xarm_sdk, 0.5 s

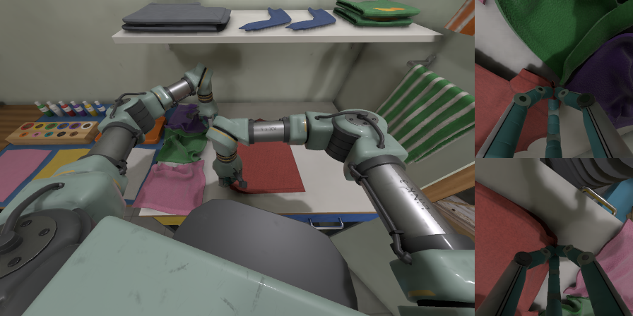R 363 144 800, 0 0 -100, -34 94 0, 2, tips 0 -6 147, 8 7 148, -9 6 147. L 614 327 800, 0 0 -100, -6 100 0, 2, tips 0 8 147, 8 -5 147, -7 -5 148. Base. Head 18 52. Camera 99 26 1313, 58 19 -79, 31 -95 0
right.set_servo_cartesian([363.1, 144.3, 799.8, 179.9, -0.1, -160.1])
right.set_gripper_position(14)
right.move_thumb(0.0, -6.1, 147.1)
right.move_index(7.7, 6.8, 147.5)
right.move_middle(-9.4, 5.9, 147.4)
left.set_servo_cartesian([613.6, 327.0, 799.9, -179.8, 0.1, -176.4])
left.set_gripper_position(10)
left.move_thumb(0.0, 8.2, 147.4)
left.move_index(8.2, -4.7, 147.2)
left.move_middle(-7.2, -5.0, 147.8)
base.move(0.0, 0.0, 0.0)
head.move(18.0, 52.0)

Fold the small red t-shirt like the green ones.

right.set_servo_cartesian([362.3, 144.3, 800.2, 179.9, -0.1, -160.1])
right.set_gripper_position(147)
right.move_thumb(0.0, 17.3, 132.4)
right.move_index(-18.8, -10.9, 125.7)
right.move_middle(19.0, -10.9, 125.5)
left.set_servo_cartesian([613.3, 327.2, 800.1, -179.8, 0.1, -176.4])
left.set_gripper_position(161)
left.move_thumb(0.0, -15.1, 132.1)
left.move_index(-20.5, 11.8, 124.8)
left.move_middle(22.3, 12.8, 124.3)
base.move(-1.7, 3.0, 0.0)
head.move(17.8, 52.0)
